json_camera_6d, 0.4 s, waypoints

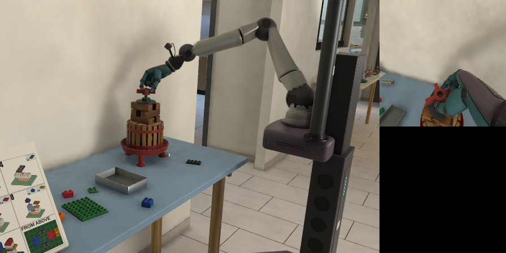R -185 -159 1674, -36 89 -27, -84 -18 52, 21, tips 15 22 124, 15 70 125, 6 45 63, -10 43 56, -22 42 51. Base. Camera 620, 5 -96 -27
{"arm": {"position": [-0.185, -0.159, 1.674], "rotation": [-0.414, -0.411, -0.812, -0.836, -0.180, 0.518], "gripper": 0.021, "thumb": [0.015, 0.022, 0.124], "index": [0.015, 0.070, 0.125], "middle": [0.006, 0.045, 0.063], "ring": [-0.010, 0.043, 0.056], "little": [-0.022, 0.042, 0.051]}, "base": [0.000, 0.000, 0.000]}

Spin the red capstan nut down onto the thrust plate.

{"arm": {"position": [-0.186, -0.159, 1.672], "rotation": [-0.492, -0.162, -0.856, -0.836, -0.188, 0.516], "gripper": 0.052, "thumb": [0.015, 0.001, 0.124], "index": [0.015, 0.092, 0.125], "middle": [0.006, 0.044, 0.071], "ring": [-0.010, 0.041, 0.062], "little": [-0.021, 0.039, 0.056]}, "base": [0.000, 0.000, 0.000]}
